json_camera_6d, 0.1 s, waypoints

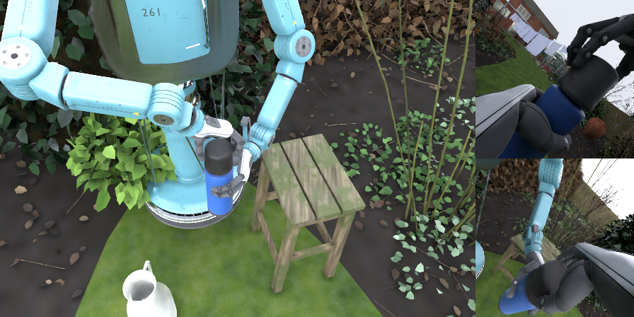R -50 -14 881, -1 66 75, 94 -24 22, 66, tips 15 8 124, 22 89 126, 4 89 125. L -70 59 955, -93 32 -20, -38 -71 60, 51, tips 15 -14 123, 21 -80 125, 4 -80 125. Camera 1491, 0 -65 -76
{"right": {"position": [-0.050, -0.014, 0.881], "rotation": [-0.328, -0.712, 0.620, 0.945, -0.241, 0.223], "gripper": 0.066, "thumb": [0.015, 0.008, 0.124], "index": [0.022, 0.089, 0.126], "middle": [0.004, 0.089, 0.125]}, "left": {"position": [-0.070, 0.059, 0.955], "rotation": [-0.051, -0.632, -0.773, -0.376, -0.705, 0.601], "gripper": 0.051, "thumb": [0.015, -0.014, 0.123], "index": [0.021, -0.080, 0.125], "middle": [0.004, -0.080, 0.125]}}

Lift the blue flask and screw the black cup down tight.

{"right": {"position": [-0.050, -0.014, 0.881], "rotation": [0.180, -0.747, 0.640, 0.984, 0.139, -0.115], "gripper": 0.051, "thumb": [0.017, 0.031, 0.122], "index": [0.021, 0.074, 0.125], "middle": [0.004, 0.081, 0.125]}, "left": {"position": [-0.070, 0.058, 0.955], "rotation": [-0.051, -0.632, -0.773, -0.379, -0.704, 0.601], "gripper": 0.037, "thumb": [0.018, -0.040, 0.119], "index": [0.021, -0.061, 0.122], "middle": [0.004, -0.068, 0.122]}}
